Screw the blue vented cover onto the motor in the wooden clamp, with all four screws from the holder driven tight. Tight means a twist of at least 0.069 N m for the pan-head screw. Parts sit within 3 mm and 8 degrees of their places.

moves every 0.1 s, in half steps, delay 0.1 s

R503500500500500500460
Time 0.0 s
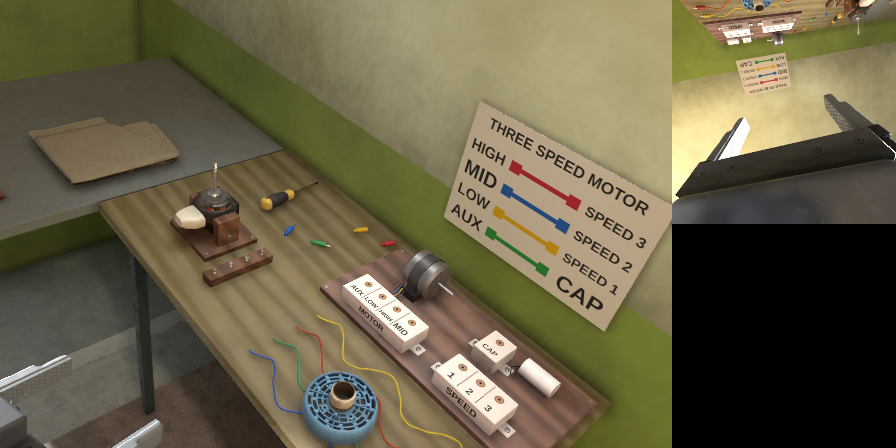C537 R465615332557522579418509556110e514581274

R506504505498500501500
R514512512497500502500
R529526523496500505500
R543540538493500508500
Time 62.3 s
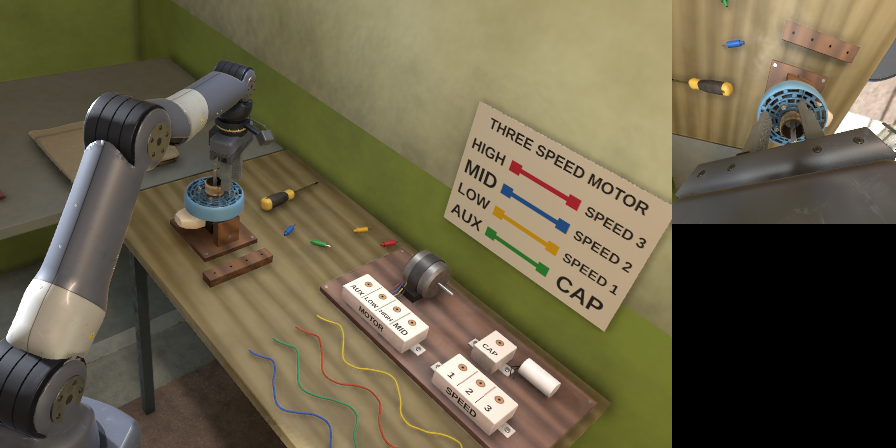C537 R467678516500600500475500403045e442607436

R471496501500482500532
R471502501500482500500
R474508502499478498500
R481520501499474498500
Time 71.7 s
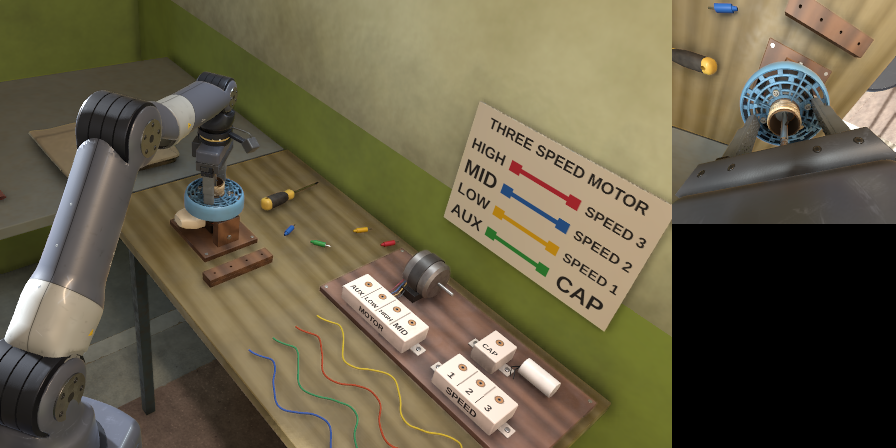C537 R459686517500600500494500400078e438607437

R500500497499460498500
R499500498500490500489
R499498498500526500500
R500498500503556500500
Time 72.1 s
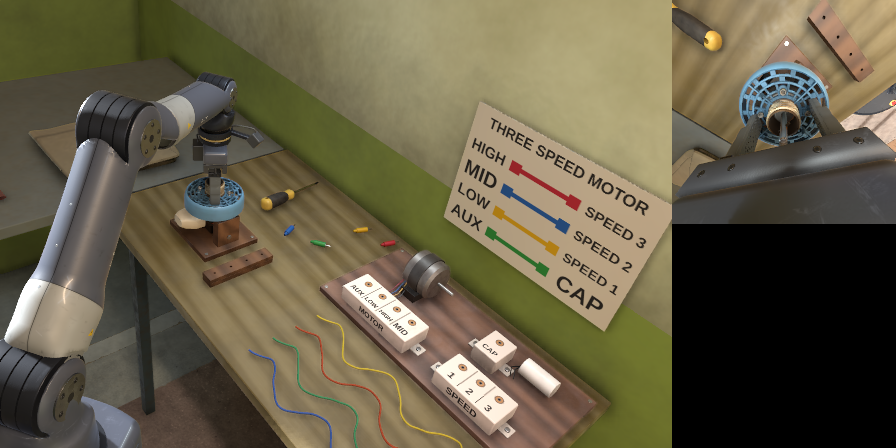C537 R459686517500600500517500401071e438607437

R499498498503568500500
R500498500501568502500
R502498499501544502504
R502498499500512500510
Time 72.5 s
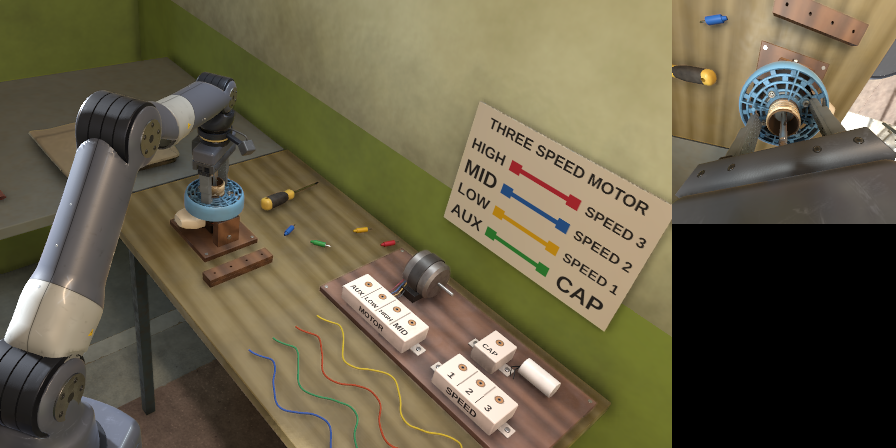C537 R458687517500600499469499405071e438608437

R502498499502474499507
R499498498502444499500
R500498497500432500500
R500498497499436498500
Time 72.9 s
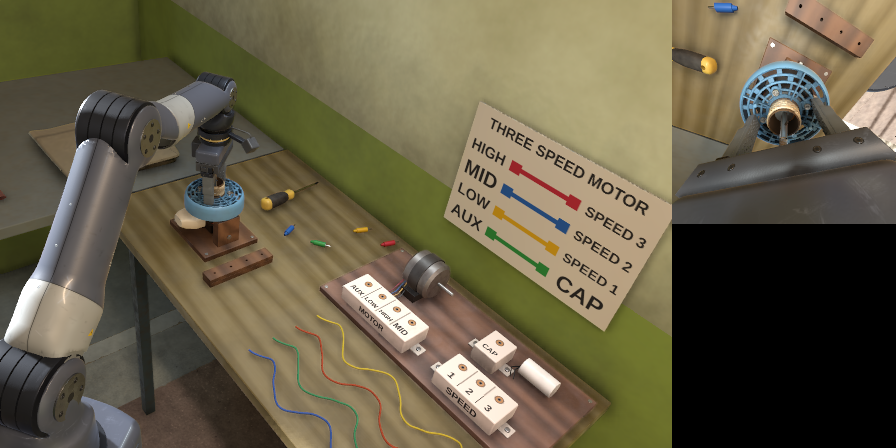C537 R458686517500600500494500400078e438607437

R500498497499460498500
R499498498500492500489
R502498499501528502500
R502498499501556502500
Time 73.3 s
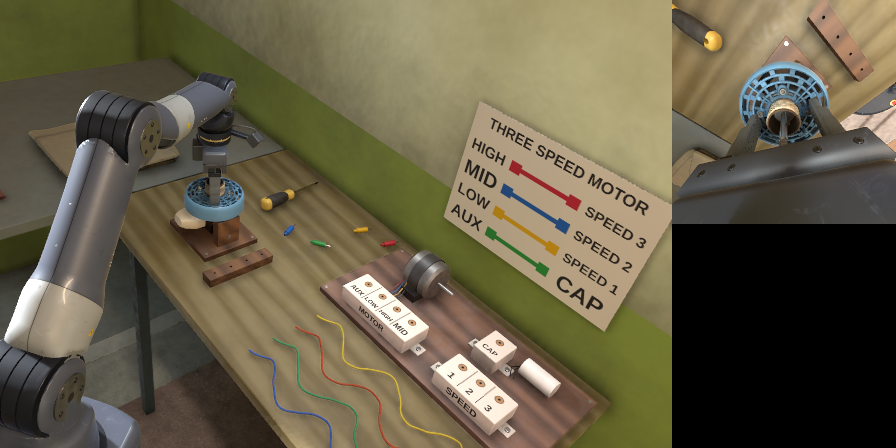C537 R458686517500600500517500401071e438607437

R499498498503568500500
R499498498503566500500
R500498500501542502504
R502498499500512500510
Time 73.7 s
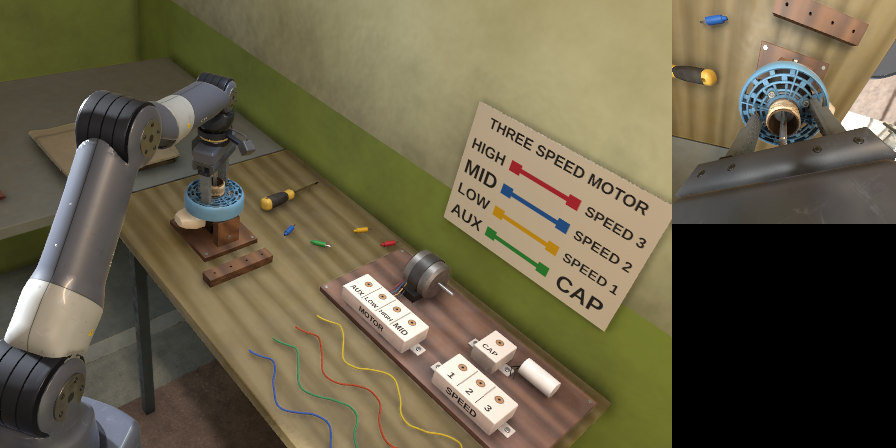C537 R458686517500600500473500404072e438607437

R502498499502474499507
R499498498499444498500
R500498497499432498500
R500500497500436500500
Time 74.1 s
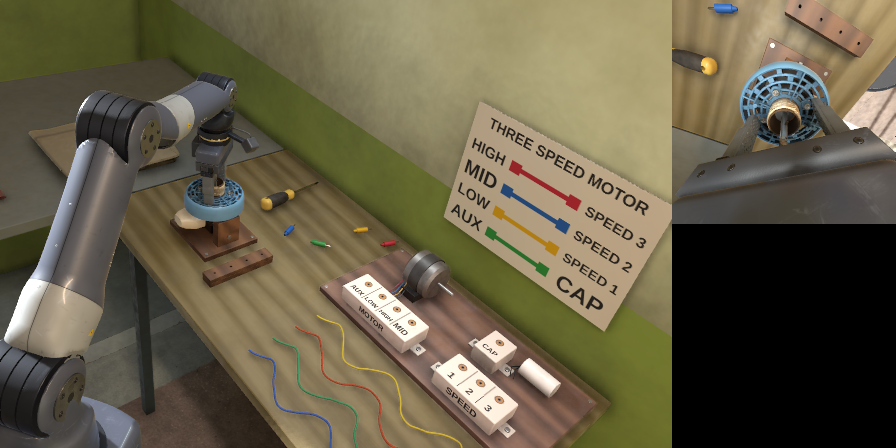C537 R458686518500600500493500400078e438607437

R500498497500460500500
R500498497500484500500
hold
hold
